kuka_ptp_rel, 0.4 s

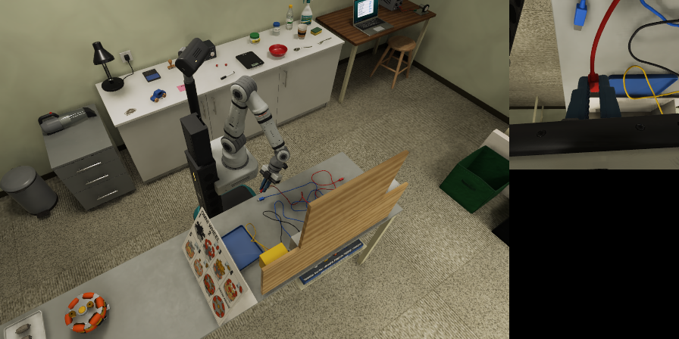R joints 67 7 141 -47 50 138, 55 -314 124, -57 -11 -82, 20 -98 0, 11. Torso joints 420. Base. Camera -478 -1093 1481, 33 53 -78, 85 -53 -1

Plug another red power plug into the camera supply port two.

PTP_REL {A1 -10.30, A2 -8.71, A3 -0.41, A4 2.66, A5 4.33, A6 -10.85}
GRIP(0.0)
